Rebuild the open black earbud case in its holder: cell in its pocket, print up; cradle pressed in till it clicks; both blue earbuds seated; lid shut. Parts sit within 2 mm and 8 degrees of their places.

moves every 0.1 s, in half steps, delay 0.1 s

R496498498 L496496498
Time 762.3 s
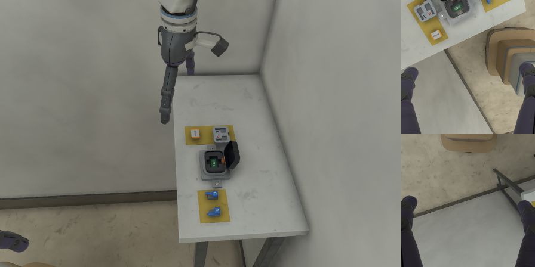C550 R446593268500600500530500595126t500426646i500574647e413515222 L493611371500600500470500405126t500575646i500426647e445524395

B503500494
B510501479
B518501463
B522500455
B520500460
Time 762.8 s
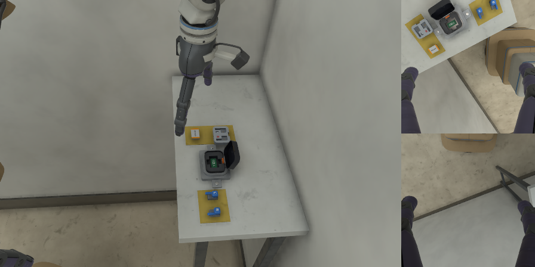C550 R451593260500600500539500592126t500426646i500574647e413515217 L506611358500600500461500408126t500575646i500426647e461524386

B513501473
hold
hold
hold
hold
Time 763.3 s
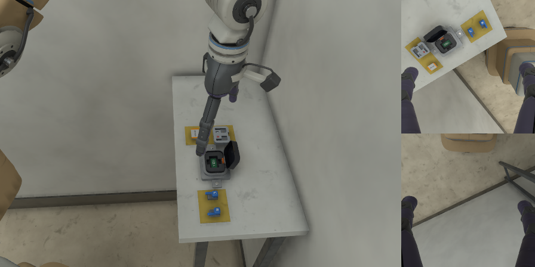C550 R451592256500600500543500590126t500426646i500574647e412515215 L511611352500600500457500410126t500575646i500426647e468524382

L505500493
hold
hold
hold
hold
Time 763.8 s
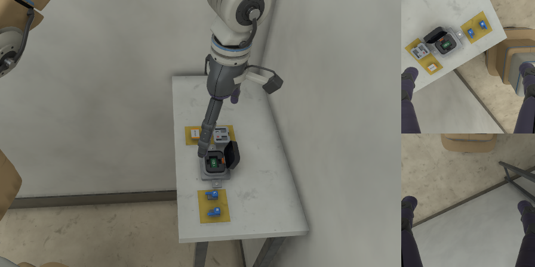C550 R452593256500600500543500590126t500426646i500574647e412515215 L512611351500600500457500410126t500575646i500426647e469524382

hold
hold
hold
hold
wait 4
L490518522500494500500t500488500i500512500
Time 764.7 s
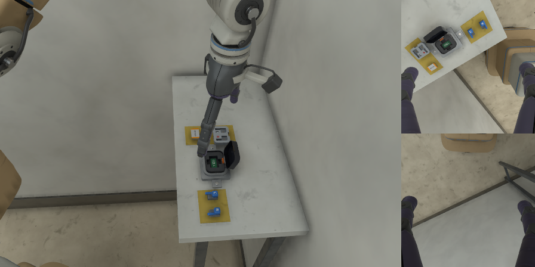C550 R452593255500600500543500590126t500426646i500574647e412515215 L512611351500600500457500410126t500575646i500426647e469524382

L485540549500488500500
L481554568499482499500t500489500i500511500
L479560578500476497500t500493499i500510499
L477566582500472497500t500494500i500511500
L476566581501470499500t500495500i500511500
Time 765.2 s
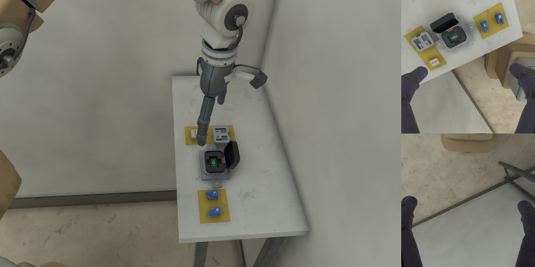C550 R452593256500600500543500590126t500426646i500574647e412515215 L509625367501600499472499404100t500559646i500442647e465536397

L476566578503470497500t500494500i500512500e476558548
L477568579503470497500t500493500i500512496e472542538
L476572578501472499500t500492500i500512491e476536530
L479574573503474497500t500492500i500513485
L484576554503480497500t500492497i500509488
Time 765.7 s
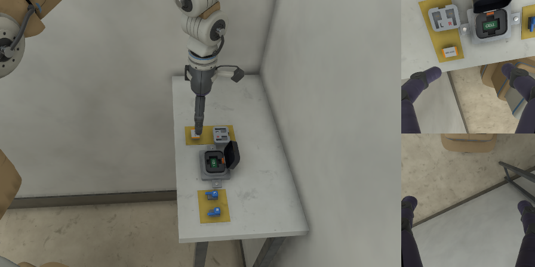C550 R452593255500600500543500590126t500426646i500574647e412515215 L503644388501600499498499400070t500549646i500462641e458549407

L487572536501486499500t500492494i500503494
L491558516t500492490i500501497
L496538504t500490488
L497520500t500492495i500502499
Lt500498502i500506498
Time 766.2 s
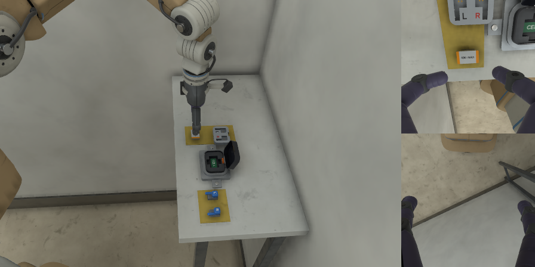C550 R452593255500600500543500590126t500426646i500574647e412515215 L502661395502600500507500400049t500534634i500469631e459557409

Lt500502502i500500501
Lt500499494i500499500
Lt500499497i500501500
Lt500498496i500498500
Lt500499498
hold
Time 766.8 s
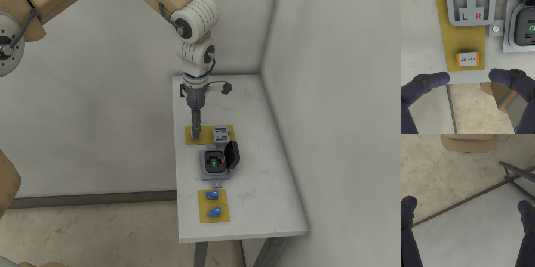C550 R452593255500600500543500590126t500426646i500574647e412515215 L502661395502600500507500400046t500532631i500469631e459557409

Li500499500
hold
L496494498
L495492497
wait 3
L499514501500498497500
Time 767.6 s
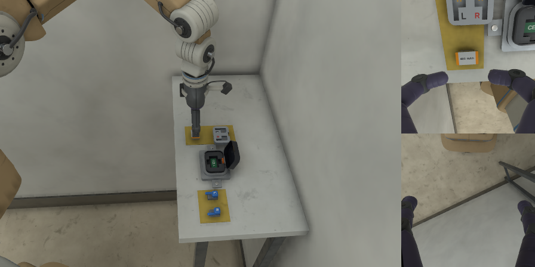C550 R452593255500600500543500590126t500426646i500574647e412515215 L502660395502600500507500400046t500531630i500469631e459557409

L500532503
L498540504500498497500
L499538501502498496500
L499530499
L499518499
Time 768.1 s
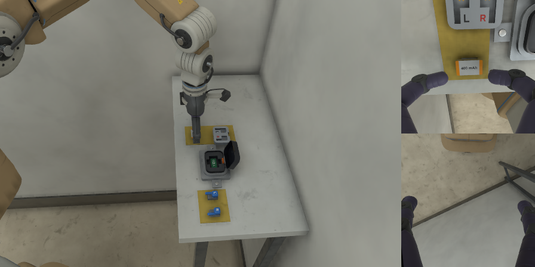C550 R452593256500600500543500590126t500426646i500574647e412515215 L502670395504600501508500400046t500531630i500469631e460565410

L497506500499500499500
hold
hold
L496496498t500497500i500505500
hold
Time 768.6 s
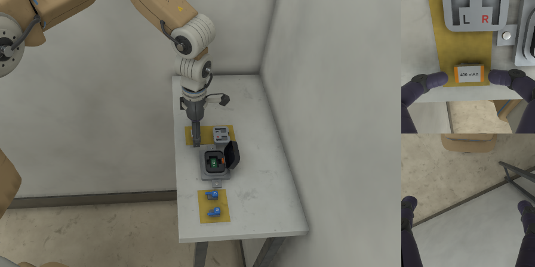C550 R452593255500600500543500590126t500426646i500574647e412515215 L502672396505600500509500400046t500531630i500469631e460566410

Lt500493500i500505500
Li500505500
Li500505500
Lt500498500i500505500
Lt500498500i500505500
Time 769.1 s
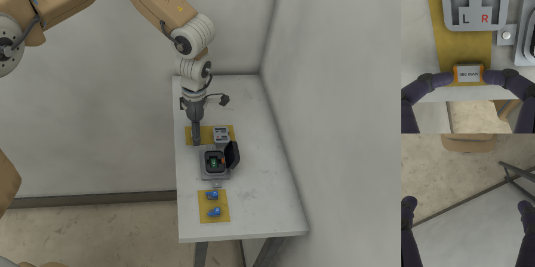C550 R452593255500600500543500590126t500426646i500574647e412515215 L502672395505600500509500400031t500524630i500477630e460566410

Lt500501500i500500501
Lt500500499i500503499
Lt500498498i500505497
Lt500497498i500507497
Lt500496499i500506498
hold
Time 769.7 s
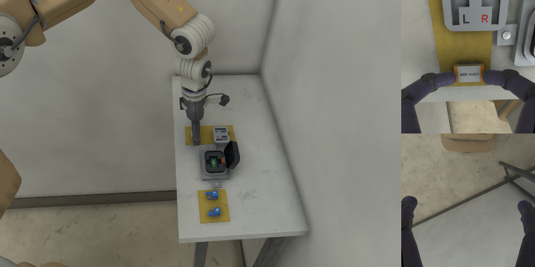C550 R452593255500600500543500590126t500426646i500574647e412515215 L502672395505600500509500400029t500525630i500478631e460566410

hold
L497490500
L497482500
L496468496
L499456487
L515460460
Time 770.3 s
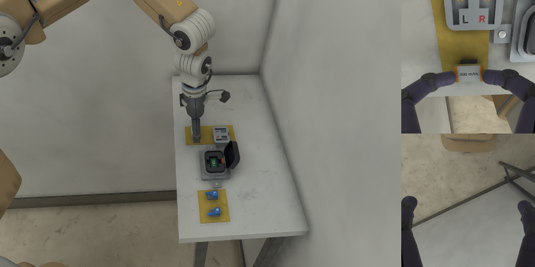C550 R452593255500600500543500590126t500426646i500574647e412515215 L503666394505600500508500400029t500524630i500478631e459561409

L532474434500500497500
L535488428e516628485
L534494430e531604469
L531498432e545558460
L527500443e542528463
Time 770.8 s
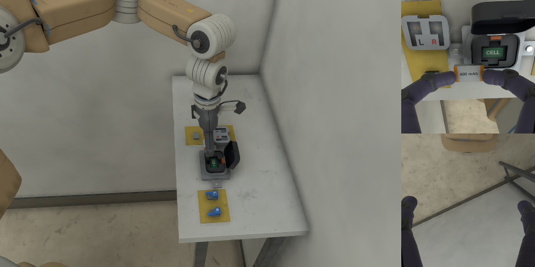C550 R452593256500600500543500590126t500426646i500574647e412515215 L512663377506600500509499400029t500524630i500479631e465582405

L518508463e530514473
L507514481e516506485
L500510492e509504492
L497502497e499506499
hold
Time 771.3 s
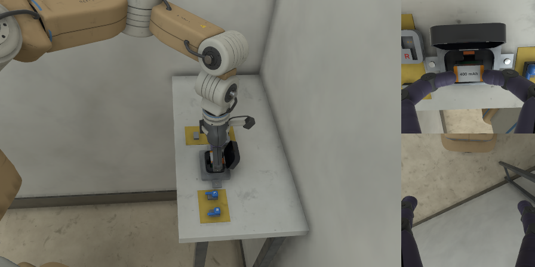C550 R452593256500600500543500590126t500426646i500574647e412515215 L515666371506600500508500400029t500524630i500478631e470584401

hold
hold
L496504498504500507500e516502485
L496510498506498513500e533498471
L499508499506498513500e533494471
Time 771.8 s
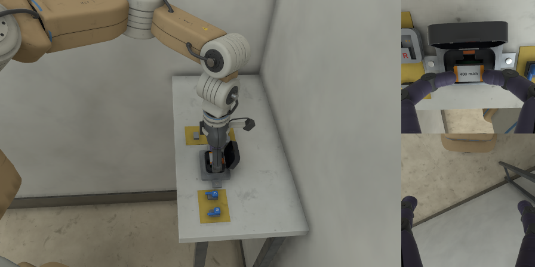C550 R452593255500600500543500590126t500426646i500574647e412515215 L514668371501600502509502400029t500524630i500478631e473584398

L499504499507500510500e525496474
L497502500
L497500500e507496493
L499500499500500500500e506494495
L502496496499500499500e503494497
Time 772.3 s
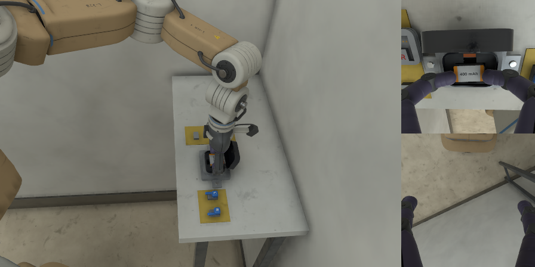C550 R452593256500600500543500590126t500426646i500574647e412515215 L515669372496600505509505401029t500524630i500478631e476582395

L500498497498500491500e489492512
L496500498495500486500
L494500500494500484500
L496500501495500488500
L496500501
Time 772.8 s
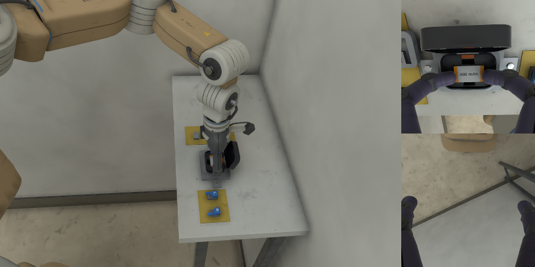C550 R452593256500600500543500590126t500426646i500574647e412515215 L515670371507600501509501400029t500524630i500478631e472580400

L497498500499500499500
hold
L496496498
hold
Lt500497498i500504498
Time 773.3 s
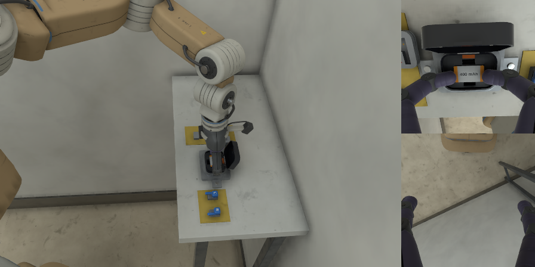C550 R452593255500600500543500590126t500426646i500574647e412515215 L515670371507600501509500400029t500524630i500478631e471579400

Lt500499500i500502500
Lt500501500i500499500
Lt500504500i500497500
Li500496500
hold
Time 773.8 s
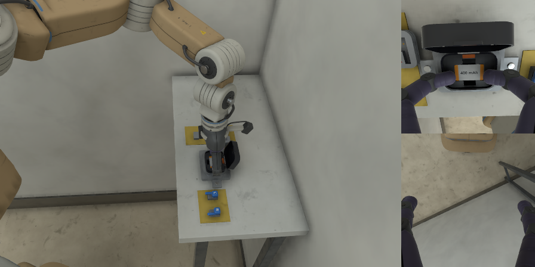C550 R452593255500600500543500590126t500426646i500574647e412515215 L515670371507600501509500400034t500527630i500477631e471579400

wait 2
L497496500
L497492500i500498500
L497484500t500492500i500505500
L496468504t500487500i500509500
L494456514t500498499i500503498
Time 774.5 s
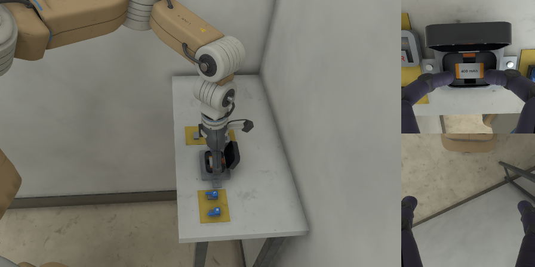C550 R452593255500600500543500590126t500426646i500574647e412515215 L515667372507600501509500400026t500521630i500479631e470578401

L495462542498502504500t500499499i500504498
L499476574500504508500t500501500i500505500
L507488585500504508500t500498501i500504501
L515494580500504506500t500496501i500504501
L528498561501502504500t500495500i500502500
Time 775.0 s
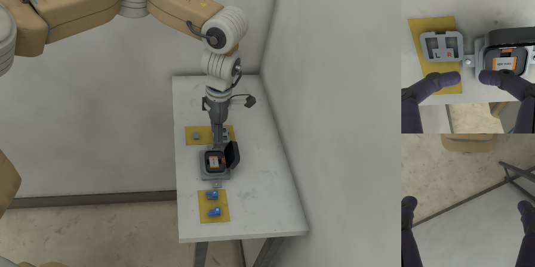C550 R452593256500600500543500590126t500426646i500574647e412515215 L516662390502600499506499400018t500519630i500484631e467575404

L535500536t500500499e538508471
L527508516t500499498i500504498
L515514508t500498500i500500501
L503512503t500498500i500502499
Lt500497500i500503499
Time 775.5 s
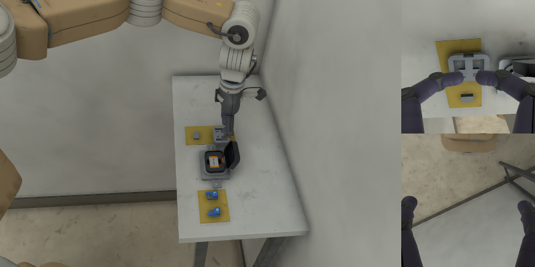C550 R452593255500600500543500590126t500426646i500574647e412515215 L523665395500600500506500400012t500516630i500487630e473577399

Lt500499500i500499500
Lt500500501
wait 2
L493502517
L491508532
L491516535e507500496
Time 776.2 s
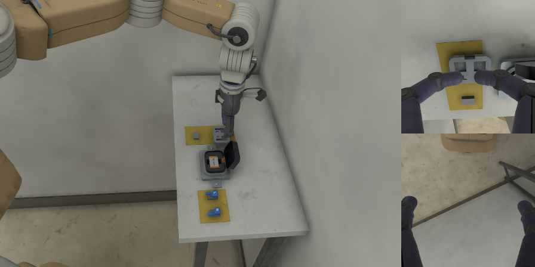C550 R452593255500600500543500590126t500426646i500574647e412515215 L522666398500600500506500400013t500515630i500486630e472577400

L493520525500500500500e512504492
L496520514
L496516504
L496506501
R496498498 L496500504
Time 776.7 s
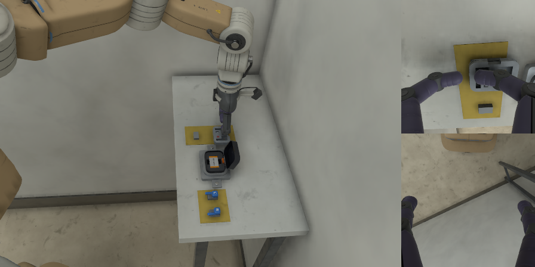C550 R452593255500600500543500590126t500426646i500574647e412515215 L522671403500600500506500400013t500515630i500486630e473578399

L497496508500500500500
L495496510
L496492504
L496484498
L498474486
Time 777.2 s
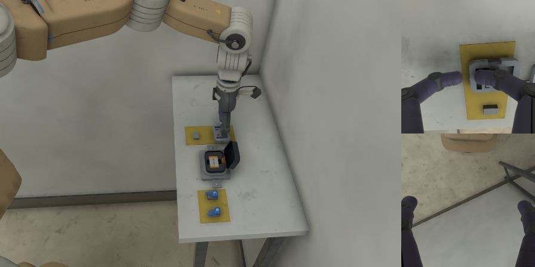C550 R452593255500600500543500590126t500426646i500574647e412515215 L522671405500600500506500400013t500515630i500486630e473578399

L497468473
L499474463
L498486462
L499492474
hold
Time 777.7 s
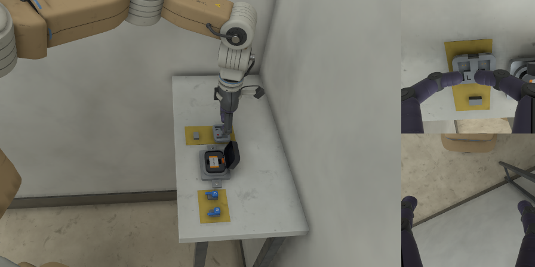C550 R452593255500600500543500590126t500426646i500574647e412515215 L522666397500600500506500400013t500515630i500486630e473576399

L496496498
hold
hold
L496512498500496500500
L499526499500492500500
L499526499
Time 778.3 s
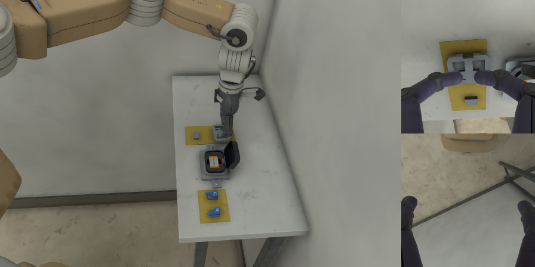C550 R452593255500600500543500590126t500426646i500574647e412515215 L522668397500600500508500400013t500515630i500486630e473577399

L496518498501498499500
hold
L496498501
L497498500
Lt500495500i500504500
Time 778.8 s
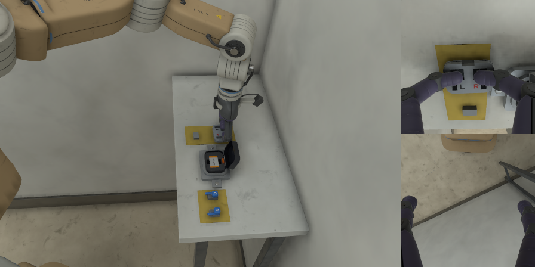C550 R452593255500600500543500590126t500426646i500574647e412515215 L522672397500600500510500400012t500515630i500486630e474578398

hold
Lt500495500i500504500
Lt500502500i500504500
Lt500500499i500502499
Lt500498498i500504497
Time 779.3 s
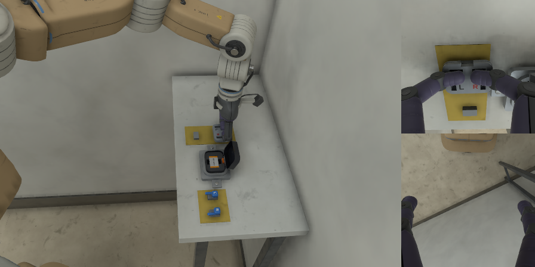C550 R452593255500600500543500590126t500426646i500574647e412515215 L522672397500600501510501400006t500512630i500490630e474578398

Li500503498
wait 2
L496492498
L496482498
L496466498
L492454491
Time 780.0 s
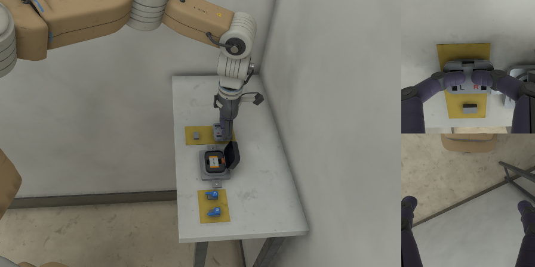C550 R452593255500600500543500590126t500426646i500574647e412515215 L522668397500600501510501400006t500512629i500489630e473577399

L479460465
L467474439
L472488423499502501500
L483494418
L494498427
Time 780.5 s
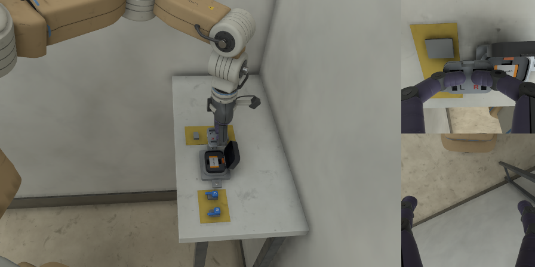C550 R452593255500600500543500590126t500426646i500574647e412515215 L517663381500600501509500400006t500512629i500489630e471575401

L498500440
L497502457
L496504471
L495504486
hold
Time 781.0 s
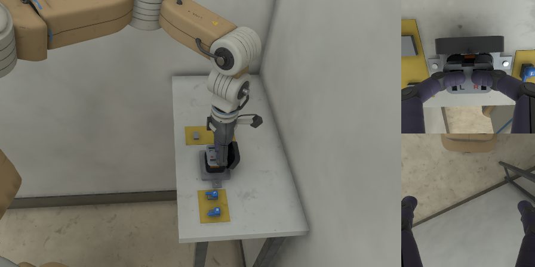C550 R452593255500600500543500590126t500426646i500574647e412515215 L517664371500600500509500400006t500512629i500489630e475577397

hold
hold
hold
L499502499506500492500
L499508499512500486500
L497510497512500486500
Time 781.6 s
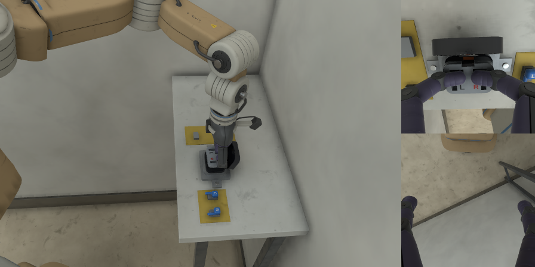C550 R452593255500600500543500590126t500426646i500574647e412515215 L517666371505600504509504400005t500512629i500489630e474577398

L497508497508500491500
L497504500
L497502500
L495500497
L493498495
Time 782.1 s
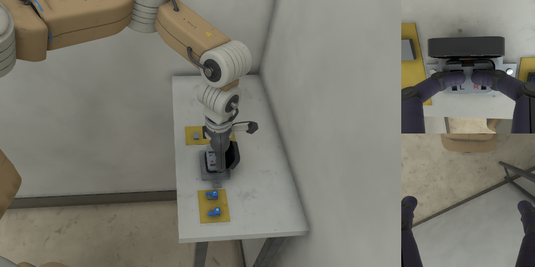C550 R452593255500600500543500590126t500426646i500574647e412515215 L517668371509599508509507401006t500512629i500489630e474578398

L495498497496500504500
L497500500492500509500
L500502500491500511500
L500500500491500508500
L499498499
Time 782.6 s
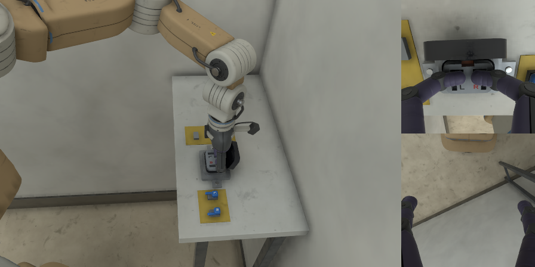C550 R452593255500600500543500590126t500426646i500574647e412515215 L517669371502600501509501400006t500511629i500489630e475579397

hold
L499496499500500500500
hold
hold
L497504500
